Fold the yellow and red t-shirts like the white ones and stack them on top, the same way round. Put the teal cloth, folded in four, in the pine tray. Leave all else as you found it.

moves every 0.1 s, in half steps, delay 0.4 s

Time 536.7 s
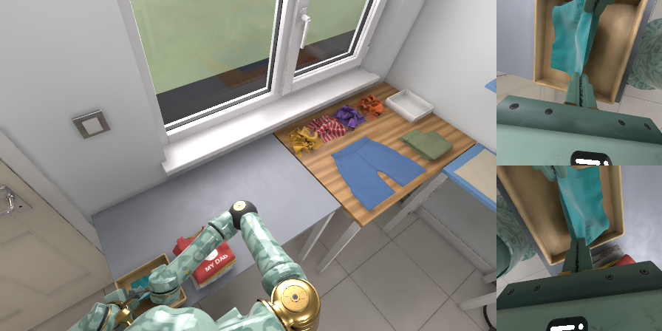C552 R441747307479595522451470582002e504689344 L419746294506592538549530418003e364699223

R503520497494500497500e504508498 L501520496494500497500
R503518497494500497500 L501520496494500497500
R501518499494500497500 L501518499494502497500
R501516499 L500516500
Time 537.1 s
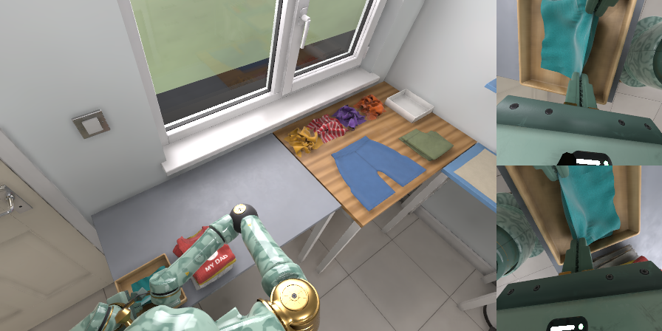C552 R443751304483597517452476584002e505692343 L421750291509594532549524416003e365700223

R500514500497500497500 L500512500499500499500
R500510500 L500510497499500499500
R500506500
R501502499 L500502500
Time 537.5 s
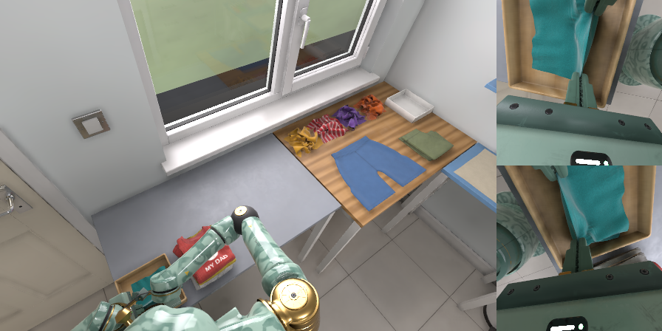C552 R443755303484598513451481585002e506694343 L421755291511595528549519415003e365702223

hold
hold
hold
R503502497500500500511 L503500494500498500510
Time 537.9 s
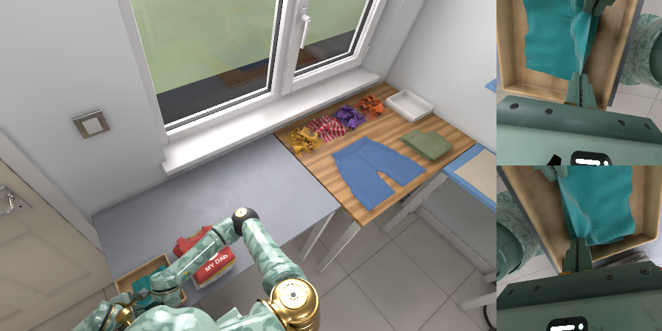C552 R443757303486598512451482585002e506696342 L421757291512596527549517415003e366703222

R503504494499500501519 L505502491500498500519
R504504493497500500500 L505502491499500499500
R504500493496500499503 L505500491497500497500
R505492491497500497500 L504492490494500497500
R505486491497500497500 L505486488496500499503
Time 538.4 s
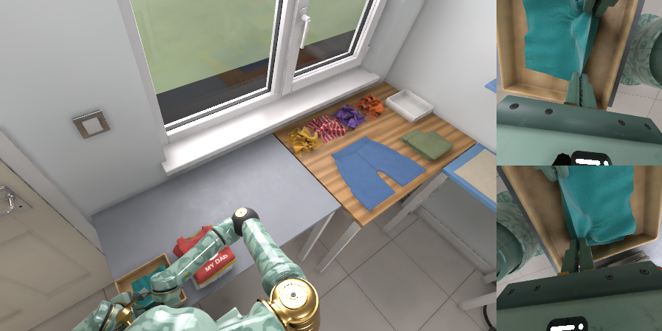C552 R443758303486598512451482585013e506696342 L422757291512596527550518415003e366703222

R504480493496500499500 L507482490496500499500
R505480491494500497500 L508480488497500497500
R508478488 L511476485496500496500
R511474485497500497506 L512474484494500497506
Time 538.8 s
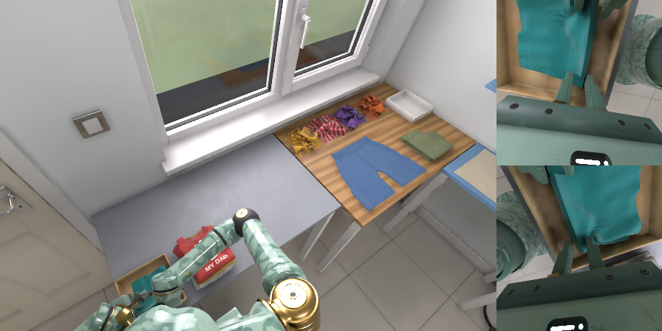C552 R444758302486599510451485586024e507697342 L423757289514596525550515415022e366703222

R511466485494500497500 L511466485
R508458488494500497516 L507458490496500499510e491476513
R503444497497500497500 L503444494496500496500
R497430503497500497510 L497430503496500496510
